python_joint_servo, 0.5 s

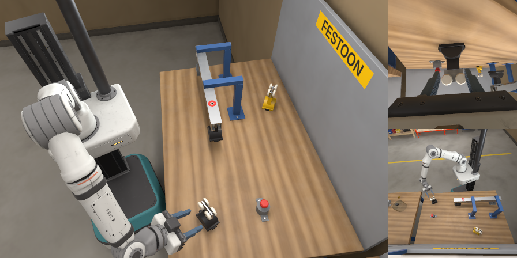R joints -5 53 97 -109 -66 34, 590 242 889, -13 85 -51, -99 -15 0, 53. Torso joints 520. Base. Camera 871 164 1714, -58 23 -78, 45 89 -6
arm.servo_j([-0.093, 0.917, 1.693, -1.907, -1.146, 0.585])
arm.gripper.move(0.053)
torso.move(0.520)
base.move(0.000, 0.000, 0.000)

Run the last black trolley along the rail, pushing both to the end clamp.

arm.servo_j([-0.123, 0.944, 1.698, -1.855, -1.125, 0.556])
